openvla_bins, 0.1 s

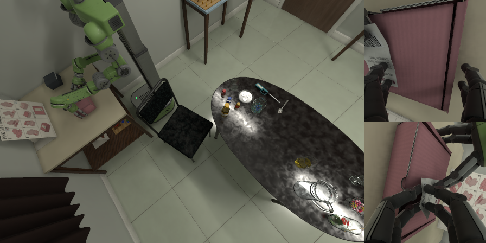R -865 -230 1266, -31 85 43, -41 29 -86, 0, tips 18 -11 146, 18 5 144, -18 6 144, -18 -10 145. L -857 -106 1260, -13 9 99, 60 80 1, 126, tips 19 74 147, 18 -76 146, -18 -74 146, -18 74 146. Base. Camera 1092, -13 -34 -93

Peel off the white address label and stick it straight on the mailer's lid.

130 126 128 128 128 128 0 128 128 128 128 128 128 128 128 128 128 128 128 128 128 128 128 128 128 240 128 128 128 128 129 128 128 128 128 128 128 128 128 128 128
